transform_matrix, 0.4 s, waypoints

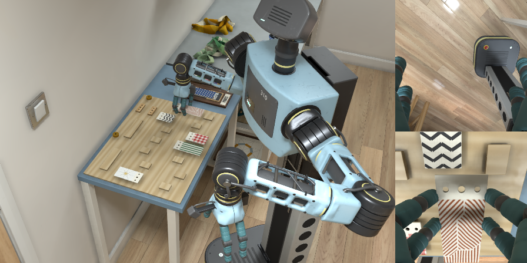R 197 -476 75, 0 0 -100, -66 -76 0, 45, tips 18 -30 130, 19 31 131, -19 31 131, -19 -30 131. L 384 370 396, 0 0 -100, 0 -100 0, 112, tips 19 66 131, 19 -66 131, -19 -66 131, -19 66 131. Base. Camera 676 936 1288, -27 -69 -67, -94 35 2
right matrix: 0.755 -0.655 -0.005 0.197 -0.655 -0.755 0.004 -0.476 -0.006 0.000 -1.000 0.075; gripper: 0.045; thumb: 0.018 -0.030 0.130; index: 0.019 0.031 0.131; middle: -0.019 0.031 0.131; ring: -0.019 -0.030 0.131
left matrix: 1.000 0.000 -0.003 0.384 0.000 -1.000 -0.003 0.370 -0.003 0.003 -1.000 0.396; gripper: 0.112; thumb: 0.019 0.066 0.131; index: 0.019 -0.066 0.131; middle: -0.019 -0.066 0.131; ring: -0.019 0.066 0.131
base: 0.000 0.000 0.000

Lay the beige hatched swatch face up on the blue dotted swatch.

right matrix: 0.755 -0.656 -0.009 0.115 -0.656 -0.755 -0.004 -0.610 -0.004 0.009 -1.000 0.075; gripper: 0.030; thumb: 0.018 -0.018 0.128; index: 0.019 0.011 0.126; middle: -0.019 0.010 0.125; ring: -0.019 -0.011 0.126
left matrix: 1.000 0.000 -0.001 0.384 0.000 -1.000 -0.001 0.370 -0.001 0.001 -1.000 0.397
